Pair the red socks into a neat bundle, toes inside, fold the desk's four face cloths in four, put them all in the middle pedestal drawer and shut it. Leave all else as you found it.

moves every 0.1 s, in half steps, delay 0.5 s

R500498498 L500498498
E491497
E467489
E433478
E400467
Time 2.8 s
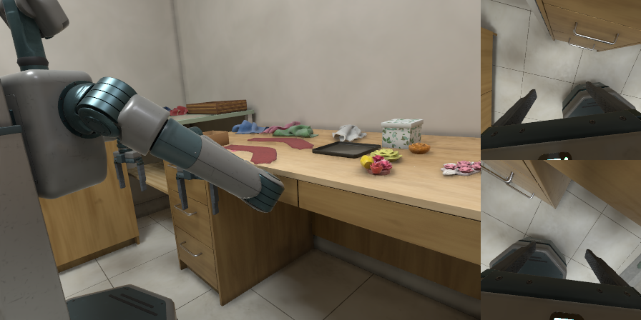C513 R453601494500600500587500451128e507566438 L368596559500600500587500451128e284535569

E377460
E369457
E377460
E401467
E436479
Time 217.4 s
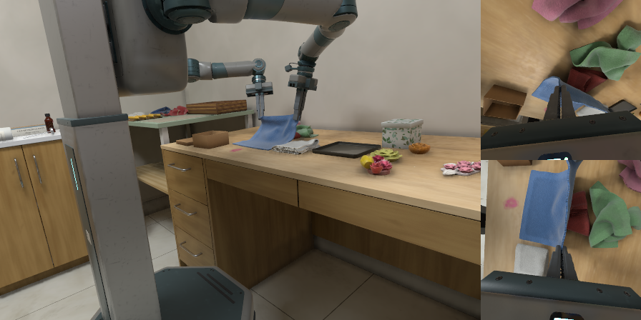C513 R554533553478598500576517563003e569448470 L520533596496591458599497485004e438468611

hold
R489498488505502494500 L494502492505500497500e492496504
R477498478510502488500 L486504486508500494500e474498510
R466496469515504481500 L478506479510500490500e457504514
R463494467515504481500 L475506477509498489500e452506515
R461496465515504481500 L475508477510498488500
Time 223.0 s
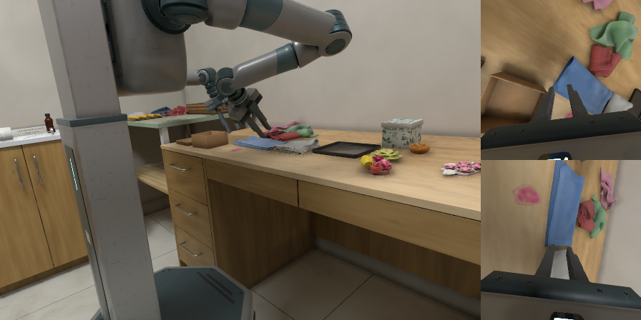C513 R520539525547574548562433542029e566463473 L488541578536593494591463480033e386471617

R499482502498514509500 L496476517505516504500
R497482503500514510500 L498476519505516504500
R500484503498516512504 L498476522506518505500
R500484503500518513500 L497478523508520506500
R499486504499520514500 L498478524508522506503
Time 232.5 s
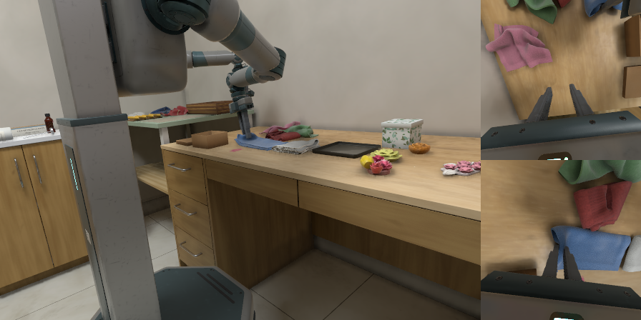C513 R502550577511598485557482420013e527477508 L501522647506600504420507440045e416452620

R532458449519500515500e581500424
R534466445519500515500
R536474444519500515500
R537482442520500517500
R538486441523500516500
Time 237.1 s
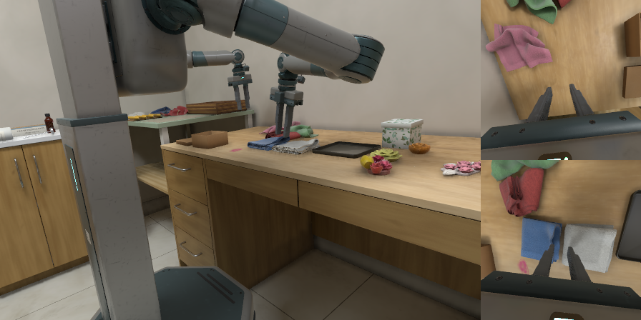C513 R536542528488598517557521420034e572485436 L501522647506600504420507440045e415452620

R522466479506484492500
R522464482509480492500
R522464482509476492500
R522466482510474490500
R523466485512472489500
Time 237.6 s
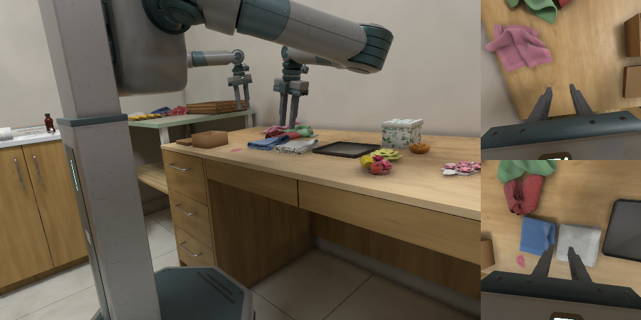C513 R541534523489598518562521425037e575480431 L501522647506600504420507440045e415452620

R524468486512470489503e509474464
R523466488515468489500
R523468488516466487500
R523468491516464487500
R522470492516464487500
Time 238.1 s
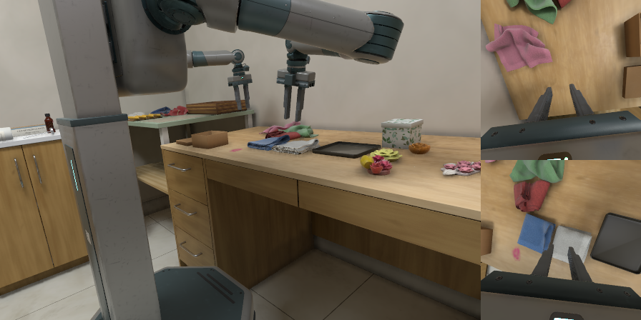C513 R546528520492597523575521438037e577475424 L501522647506600504420507440045e415452620

R515478494512474489500
R508488496507486495500
hold
hold
R498500499500500500500
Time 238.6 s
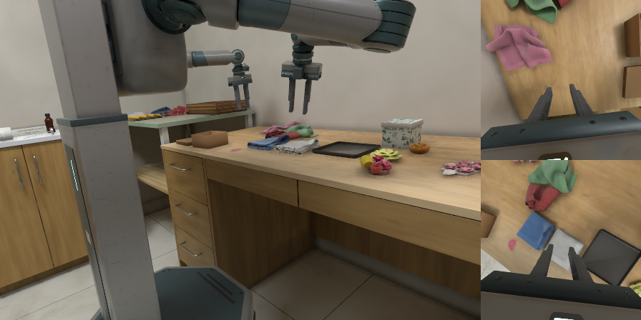C513 R551521518494595532590519461040e578470415 L501522647506600504420507440045e415452620

hold
L505502494500508500500
L515510489499522502500
L522518482500534503500
L528524479500540503500
L529526480500540503500e536506491
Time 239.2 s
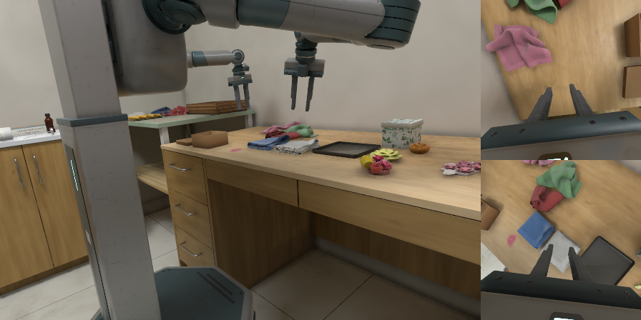C513 R552520518494594534593518467040e578470413 L502522647506600504420507440045e416452620

L528526482499540502500
L527526483499538502500
L524528483499536502500
L524530483500532500500
L523530485500528500500
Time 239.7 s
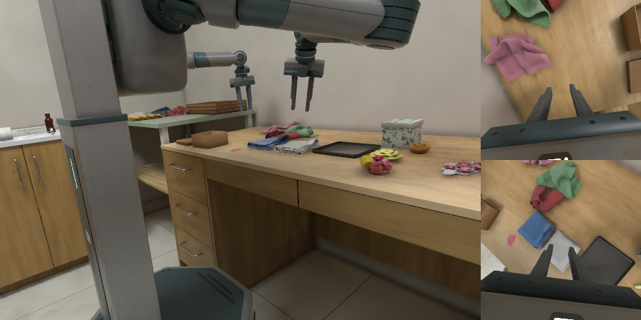C513 R552520517494594534593518467040e578470413 L505526645505600503410506456045e420454619

L523530488500526500500
L521532487500524503500
L520534488500520503500
L519534490500516500500
L518532491500512500500
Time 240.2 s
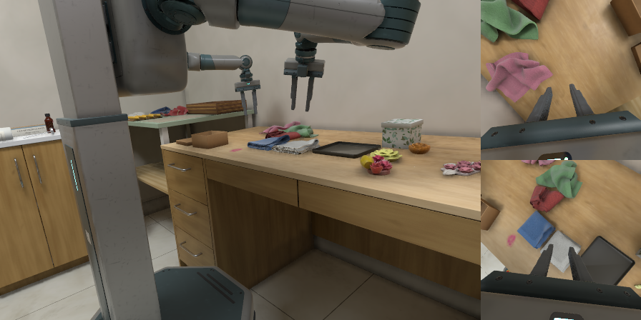C513 R552520517494594534593518467040e578470413 L511532642504600501402504481045e427456617

L516532493501508498500
L516534493
L515536494500502500500
L514538496
L514538496
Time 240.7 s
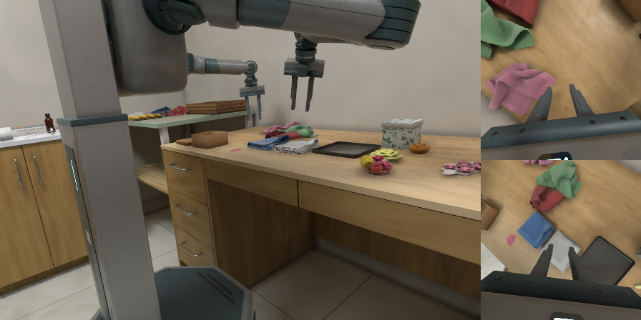C513 R552520517494594534593518467040e578470413 L516539639503600500400503497045e433460615

L513540497
L511540499
L510534498
hold
L501508498
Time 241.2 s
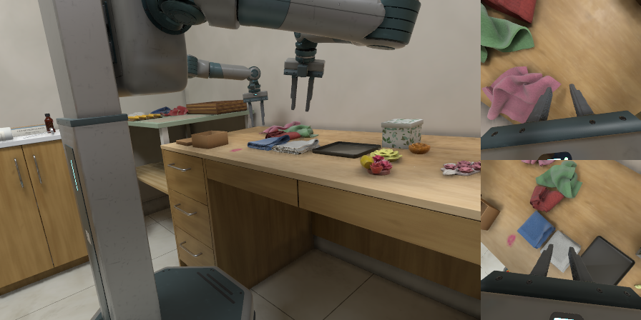C513 R552520517494594534593518467040e578470413 L519547638503600500400503499045e438465612

hold
hold
hold
hold
hold
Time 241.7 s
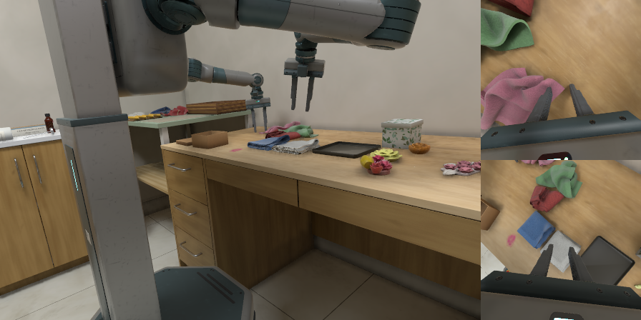C513 R552520517494594534593518467040e578470413 L522555638503600500400503499045e441468610

hold
hold
L496498499
L496500499
L498502499
L498504499
L498504499
L498504499
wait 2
L500502497
